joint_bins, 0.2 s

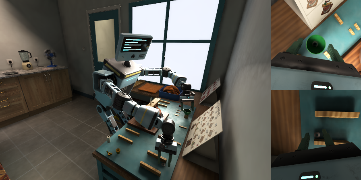R joints 114 31 -107 41 -94 74 88, 677 -439 37, 7 -25 -97, -97 -26 0, 43. L joints 123 27 -112 68 -68 47 -21, 684 141 97, 28 -38 -88, -81 -59 0, 86. Torso joints 393. Base. Camera 800 -944 651, -49 79 -35, 85 53 1

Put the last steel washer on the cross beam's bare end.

127 128 128 127 128 128 128 101 128 128 128 128 128 128 128 198 128 128 128 128
